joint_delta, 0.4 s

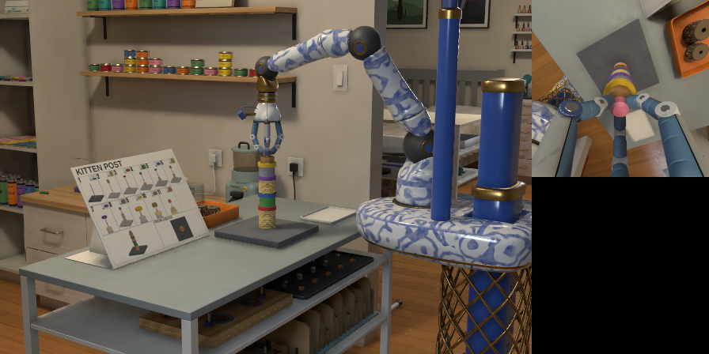R joints -44 26 -39 90 17 70 57, 516 125 271, 0 0 -100, 57 -82 0, 19, tips 0 -18 146, 14 8 146, -16 9 146. Torso joints 509. Base. Camera -749 2000 620, 55 -81 -19, -83 -56 0

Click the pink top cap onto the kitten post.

R501505503508503488498484t500520489i476487483m526485483 B500500500
